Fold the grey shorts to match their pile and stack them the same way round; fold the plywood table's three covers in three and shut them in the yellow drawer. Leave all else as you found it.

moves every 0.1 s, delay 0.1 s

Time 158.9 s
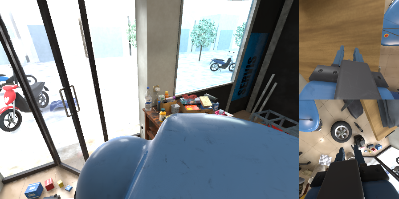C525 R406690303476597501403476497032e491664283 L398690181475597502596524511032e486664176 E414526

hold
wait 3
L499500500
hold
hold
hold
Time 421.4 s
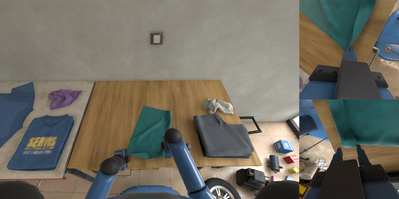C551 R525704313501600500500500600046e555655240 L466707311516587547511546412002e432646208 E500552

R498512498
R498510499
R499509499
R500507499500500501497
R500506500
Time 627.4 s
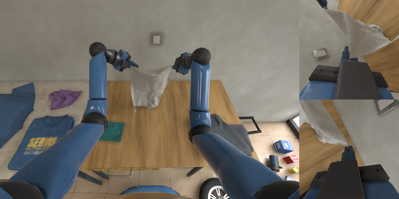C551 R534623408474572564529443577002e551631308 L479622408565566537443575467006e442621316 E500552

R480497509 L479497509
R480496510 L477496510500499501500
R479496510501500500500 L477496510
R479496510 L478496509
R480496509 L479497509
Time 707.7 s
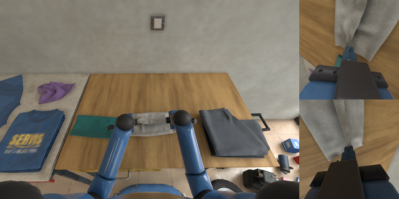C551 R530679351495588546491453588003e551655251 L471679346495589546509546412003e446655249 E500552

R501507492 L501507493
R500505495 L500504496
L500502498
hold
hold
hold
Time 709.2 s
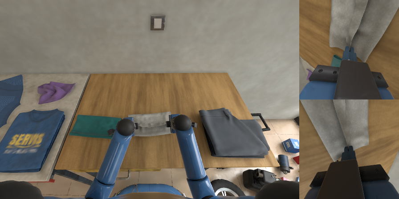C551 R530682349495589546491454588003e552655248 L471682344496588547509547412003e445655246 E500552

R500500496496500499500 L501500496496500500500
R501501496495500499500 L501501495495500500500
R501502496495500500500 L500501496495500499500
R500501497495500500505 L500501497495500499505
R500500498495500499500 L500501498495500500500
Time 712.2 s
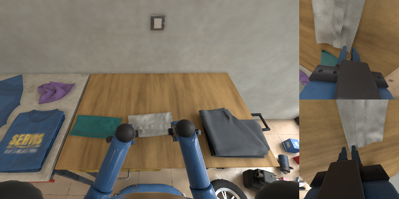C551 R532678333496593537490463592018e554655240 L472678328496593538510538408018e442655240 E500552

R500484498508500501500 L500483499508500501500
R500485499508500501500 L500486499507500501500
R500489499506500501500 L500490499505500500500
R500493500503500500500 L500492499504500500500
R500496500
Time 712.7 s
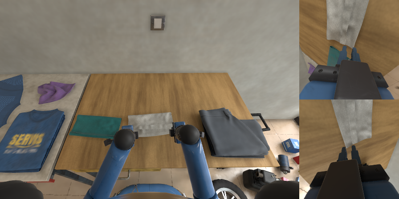C551 R532670332495587549491451587018e556655235 L472671328495587548509549413018e440655237 E500552

hold
hold
hold
R500501500 L500500500
Re501496496 Le499495499
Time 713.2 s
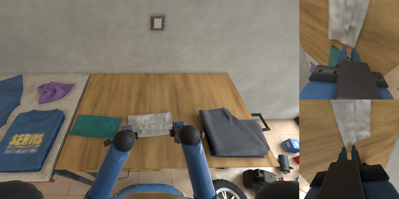C551 R532670332495587549491450586018e556655235 L472670327495587550509550414018e439655237 E500552

Re502491494 Le497491496
Re502487493 L500501500e497488494
Re502485493 Le496486494
Re502483492 Le496483494
Re502481492 Le496481493
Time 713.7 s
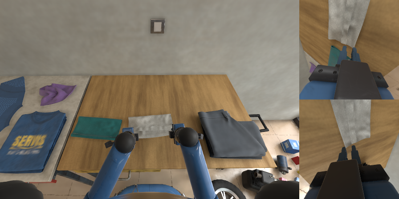C551 R532676332495587549491450586018e557654232 L472677328495587550509550414018e438654234 E500552

Re503479492 Le496479493
Re502478492 Le496479494
Re502478493 Le497479494
Re502479494 Le497479495
Re502480495 Le498480496
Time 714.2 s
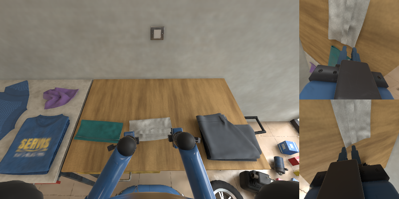C551 R532688332495587549491451586018e558653229 L472688328495587550509550414018e436654231 E500552

Re501482495 Le498482497
Re501484496 L500499500e499484497
Re501486497 Le499486498
R500499500e501489498 Le499489498
Re501492498 L500499500
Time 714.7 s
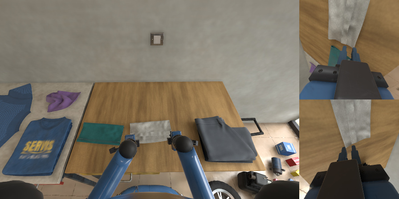C551 R532696333495587549491450586018e558653227 L472696328495587550509550414018e435653230 E500552

hold
hold
R500499500
hold
hold
R500500502499500500497 L500500502498500500497
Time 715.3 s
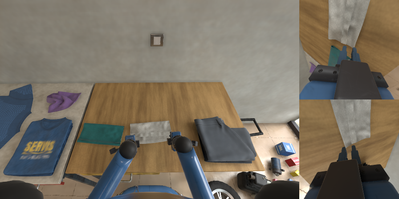C551 R532697332495587549491450586018e558653227 L472697328495587550509550414018e435653230 E500552

R499500505497500500495 L500500505496500500495
R499501509494500500500 L500500510494500499500
R498502514491500499500 L499502514491500499497
R498503518488500499500 L499503517489500499500
R498503520487500499496 L499503520487500499500
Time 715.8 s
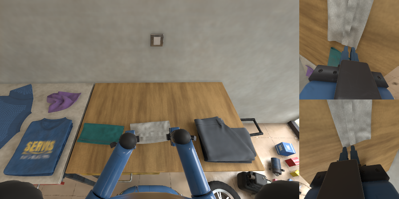C551 R531698338496592539490460591013e555655236 L472698333496592539509540409010e440655236 E500552

R498503520486501498500 L498504521486500499500
R497503520486500498500 L498504521485500498500
R497503520486500499500 L499503520485500498500
R498504520486500499500 L499503520486501499497
R498504518487500499500 L499504518488500499500
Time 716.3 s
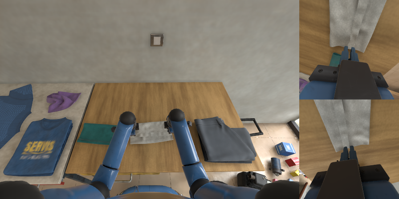C551 R530700349498599514490486599007e549654261 L471700344499599513510513401010e449654258 E500552

R498504515489500499493 L499504516490500499490
R499504511492500499500 L499504511492500499500
R499504507495500499500 L499504507494500500500
R499504503497500499500 L500505504497500500500
R500505502 L500506502498500500500
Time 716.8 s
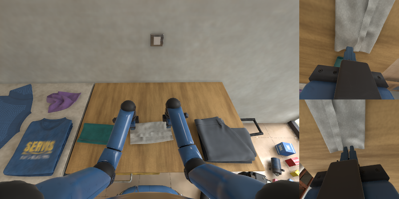C551 R529703355500600497490503599003e546649278 L471703351500600496510496401000e452650275 E500552

R500508501499500500500 L500507501
R500509501 L500508501499500500500
R500509501499500500500 L500509500
R500509501 L500509501
R500508501 L500508501499500500500
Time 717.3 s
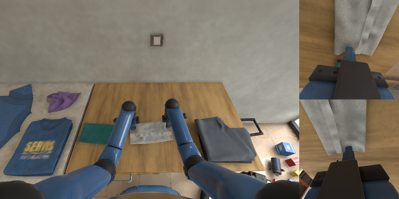C551 R529708356501600494490506599000e545648281 L471708351500600494510494401000e452649277 E500552

R500507500499500500500 L500506500
R500504500 L500505500
R500503500 L500504500
R500501499 L500501499
R500500498 L500500497
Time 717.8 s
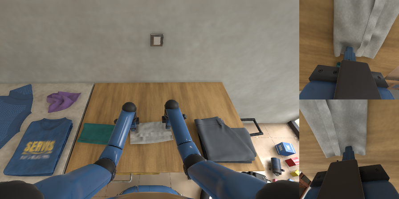C551 R529711356501600493490507599000e545647282 L471711352500600493510493401000e452649278 E500552

R500500495 L500500495
R501500493 L500499493
R501499492 L501499492
R501499491 L501500491
R501500490 L501500490
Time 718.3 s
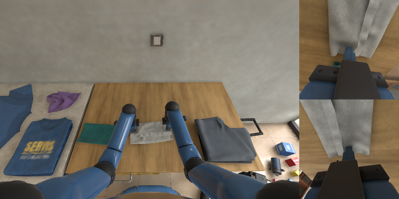C551 R530710353501600494490506599000e545649279 L471711348500600493510493401000e452650275 E500552

R501500489 L501500489
R501500489 L501500490
R501500490 L501499491
R501500491 L501500490
R501500491 L501500490
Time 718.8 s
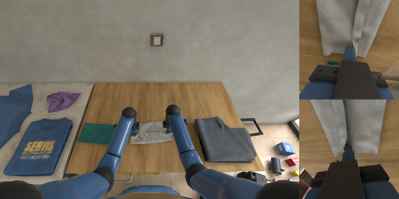C551 R530711347501600494490506599000e546651274 L472711343500600493510493401000e451652270 E500552

R500500490501500500500 L501499490501500500500
R500499489502500500500 L501500490
R501499489502500500500 L501500490502500500500
R501500489502500500500 L501500489502500500500
R501500490502500501500 L501499489502500500500
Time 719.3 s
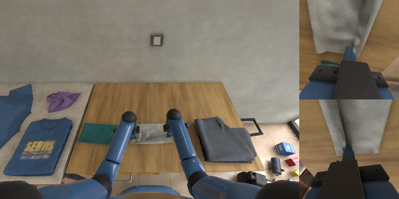C551 R531710341501600497490503599000e548653265 L472711337500600496510496401000e450654263 E500552

R501500490502500501500 L501499490503500500500
R501500491503500500500 L501500491503500500500
R501500491503500500500 L501500491503500500500
R501499492503500500500 L501499492503500500500
R501498493504500500500 L501499493503500500500
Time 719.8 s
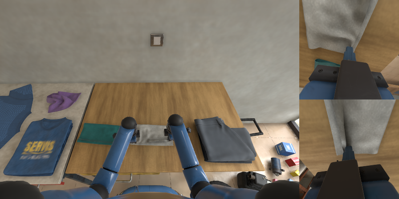C551 R531710336500600502490498599000e550654257 L473710332500600502510502400000e448655255 E500552

R501496494505500501500 L501496494505500501500
R501492495505500501500 L500492495506500501500
R501487495507500501500 L500486495507500501500
R500482495509500501500 L501482495508500501500
R500480495508500500500 L500481495508500501500
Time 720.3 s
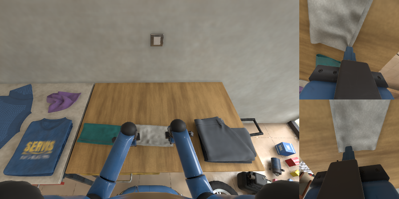C551 R532704333498599515490485598000e552655247 L473704329498599514510514401000e445655246 E500552

R500481496507500500500 L500481496508500500500
R500486498506500501500 L500485498506500500500
R500491499504500501500 L501491499504500500500
R500495500502500500500 L501495500
hold
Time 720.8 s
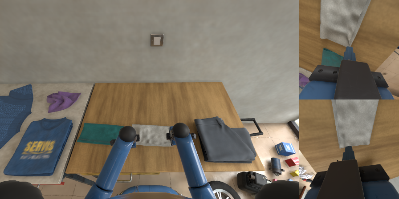C551 R532697332497597524490476596000e554655242 L473698327498597524510524403000e443655242 E500552

hold
hold
R500501502499501500500 L500501504499501500500
R500502504498502500500 L500502508498501500500
R500503508496502500500 L500503514496502500500
R500505511494503500500 L501505519494503500500
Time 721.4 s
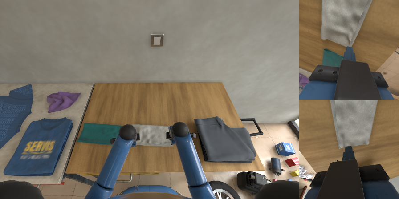C551 R532698334498597522492478597000e553655246 L473698330498598521508521403000e445655246 E500552

R499506513493504500500 L502507522493504500500
R499507514493504500500 L502507523493504500500
R499507513493503500500 L501507522493503500500
R500507511493503499500 L501507519494503500500
R500507508494503499500 L501507514495503499500
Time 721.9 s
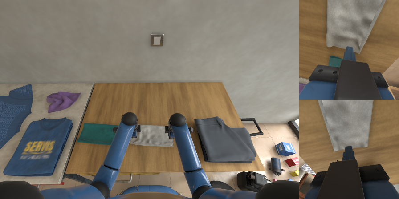C551 R531702340499599510498490599000e550655256 L474702341499600509502509400000e449654260 E500552

R500507505496502500500 L500507509496502499500
R500508501 L500507505497501500500
R500508500498500500500 L500508501
R500509500 L500509500499500500500
R500509500499500500500 L500510499
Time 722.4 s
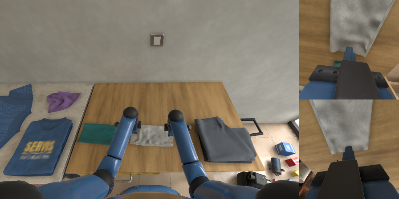C551 R531707343500600502501498600000e548653263 L474707345500600502499502400000e451652268 E500552

R499509499499500500500 L500509500499500500500
R499508500499500500500 L500508499
R500506500 L500505500
R500504500 L500504500499499500500
hold
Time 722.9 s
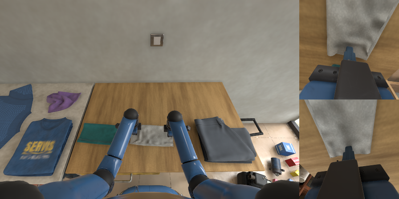C551 R531711342500600501501499600000e548653264 L474711345500600500499500400000e451652268 E500552

L500500499500500500500
R500500498 L500500498
R500500497 L500500497
R500500494 L500500494
R500500491 L500500491
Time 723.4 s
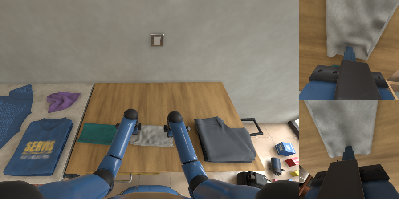C551 R531711342500600501501499600000e549653263 L474712345500600500500500400000e451652268 E500552

R500500489 L500500488
R500500488 L500500486
R500500486 L500500484
R500500484 L500500483
R500500483 L500500481
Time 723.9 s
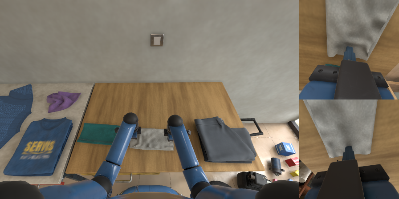C551 R531711336500600501501499600000e550654257 L474711338500600500500500400000e450654262 E500552

R500500482 L500500480
R500500481 L500500480
R500500481 L500500479
R500500481 L500500479
R500500481 L500500479
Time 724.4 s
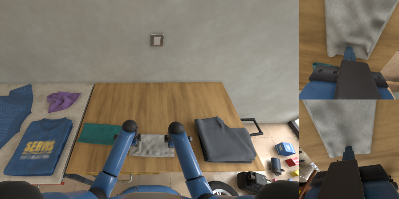C551 R531711326500600501501499600000e552655248 L474711327500600500500500400000e447655252 E500552

R500500481 L500500480
R499500481 L500500480
R499500483 L499500481
R500501484 L499500482
R500501485 L500500484
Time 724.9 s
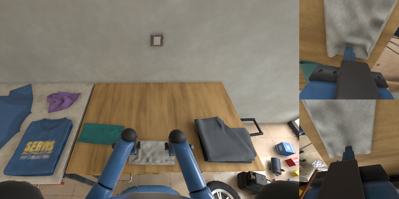C551 R531711315500600501501499600000e555655238 L474711316500600500500500400000e443655242 E500552

R500500487 L500500486
R500500489 L500500489
R500500491 L500501490
R500500494 L501500493
R500500496 L500500496
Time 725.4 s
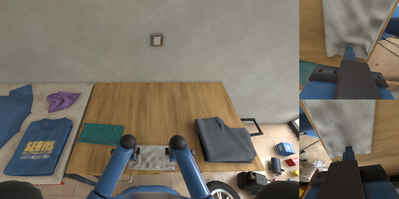C551 R531712308500600501501499600000e557654232 L474712308500600500500500400000e440655236 E500552

L500500498
hold
L500500500
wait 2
R500497500
R501493501501500500500
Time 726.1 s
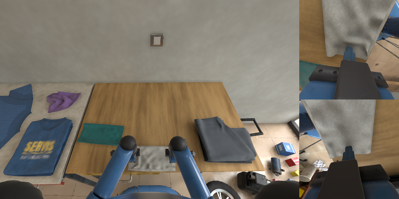C551 R531711307500600501501499600000e558654232 L474711307500600500500500400000e440655235 E500552

R501489502503500500500
R502485502503500500500
R502484502503500500500
R502484502504500500514
R503485503504500501506 L497500499
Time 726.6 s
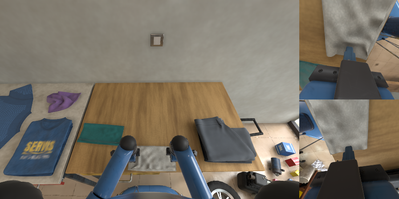C551 R532704308500600506501494600000e558654229 L474711307500600500500500400000e440655235 E500552

R503485504504501501508 L494500499
R504485506504503502500 L491500499
R505485507504504503507 L487500498
R505484507505505504500 L484500497
R506484508506505504503 L483500497
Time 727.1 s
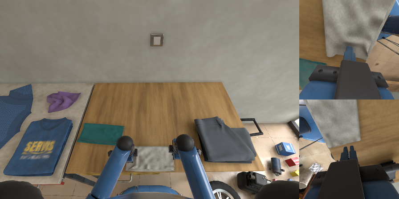C551 R534696311497599513505487599008e558653228 L470711307500600500500500400000e439654233 E500552

R507483510506506505500 L482500498
R507483511506507506503 L482500498
R507483511506508506500 L482500499
R508483512506509506500 L482500499
R508483513506509506500 L481500499
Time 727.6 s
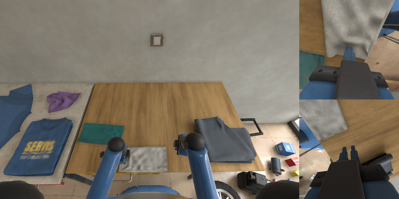C551 R538686317488596527521476595014e555653226 L459711306501600500500500400000e441653228 E500552

R508483513506509507505 L479500499
R508483512507509507500 L478500499
R508484512507509507503 L477500500
R508485512506509507500 L475500500
R508485513506509507503 L474500500
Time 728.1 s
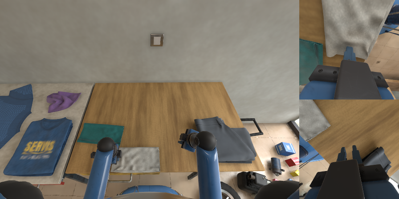C551 R542678323482590539539470587022e552653225 L448711305501600500500500400000e444653226 E500552

R507486512506509507500 L474500500
R507487511506509506503 L474500500
R507488510505508506500 L473500500
R506489510505507506500 L472500501
R506490509504507505500 L472500501
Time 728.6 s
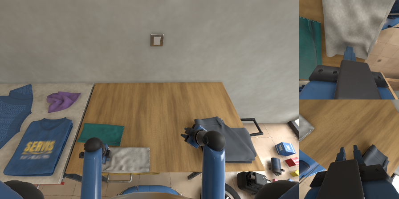C551 R547669331478582553558467574028e550653227 L432711305501600500500500400000e449653228 E500552

R505491508503506504505 L473500500
R504493506503505503500 L473500501
R503494505503504503503 L474500501
R502496504502503502500 L474500500500500501500
R501498502501502501500 L474500500
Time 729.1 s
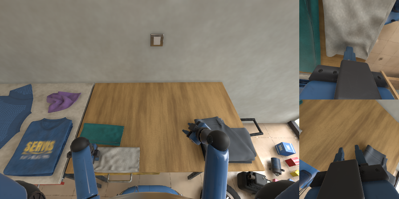C551 R549666334478577560567468566036e549653227 L418711306501600500500500400000e450654233 E500552

L476500501
R500499500 L477500501
L478500501
L479500501
L481500500
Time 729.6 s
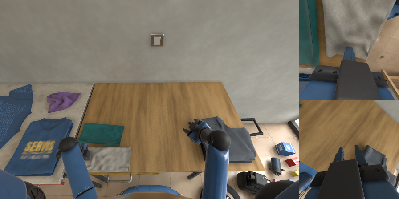C551 R549665335479576561569468565036e549653227 L404712306500600500499500400000e448655241 E500552

L483500501
L485500501
L486500500
L489500500
L491500500
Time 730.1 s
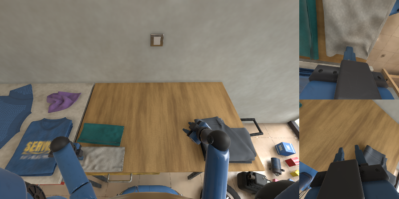C551 R549665335479576561569468565036e549653227 L396712306500600500500500400000e446655244 E500552

L494500500
L496500501
hold
L500499500500500500514
L502496501501499500506
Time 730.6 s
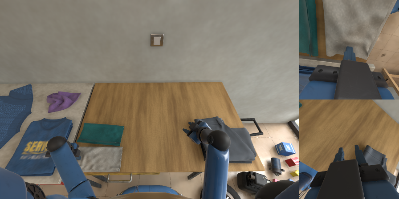C551 R549665335479576561569468565036e549653227 L393712306500600500500500400000e444655246 E500552

L503492503503497500508
L506485505505495499500
L508478506506493498496
L510473508508491498500
L512470509509489498503
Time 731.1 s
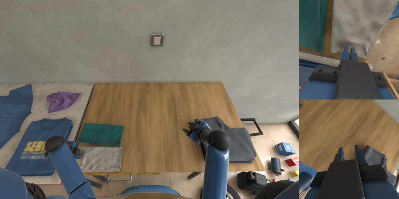C551 R549665335479577561569468565036e549653227 L395705309501600507507507400008e446655244 E500552

L513467510510489497500
L513466511510489497503
L512467511510489498500
L512469510509489498503
L511473508508490497500
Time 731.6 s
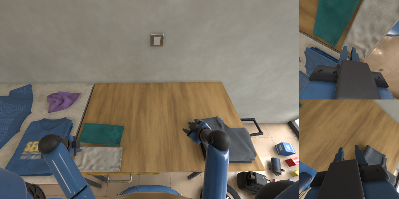C551 R549665335479576561569468565036e549653227 L403685315501596527530526408017e449655240 E500552

L509477507507492497503
L506483506505495499500
L504489504503497499500
L502495502502498499500
hold
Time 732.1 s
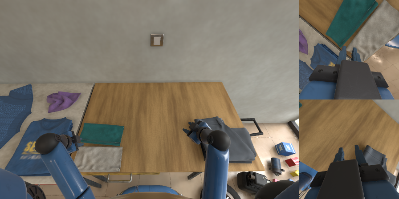C551 R549665335479576561569468565036e549653227 L407675318500593536541533415020e450655239 E500552

hold
hold
B494502500
B483506500
B470511500
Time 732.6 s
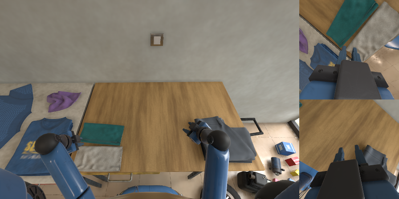C551 R549665334478577560569468565036e549653227 L406675317500593537542533416020e450655238 E500552

R498497494501500500500 B460514500
B453517500
B448518500
B447519500
B449518499
